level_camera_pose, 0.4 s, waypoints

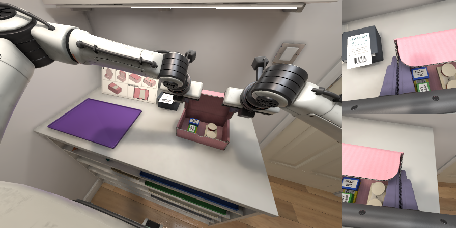R 252 298 348, 23 75 62, 94 0 -34, 2. L 69 299 417, 25 75 62, 93 0 -37, 2. Base. Head 17 43. Camera 452, 0 68 73, 100 0 0
R563575337523575562594500466002 L517575354525575562593500463002 B500500500 E500500

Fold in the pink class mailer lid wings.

R563580337530549582594499466000 L518580355532549581593501463000
